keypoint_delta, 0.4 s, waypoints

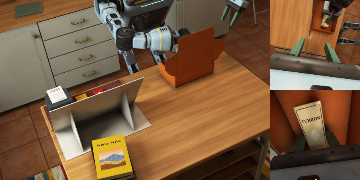R 177 1145 1525, 0 100 0, 45 0 -90, 57. L 397 875 1547, -38 90 -19, -44 0 90, 61. Base. Camera 1163, -5 64 77, 100 9 0

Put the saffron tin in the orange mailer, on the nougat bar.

R501499500492499513505500486 L500500500 B500500500
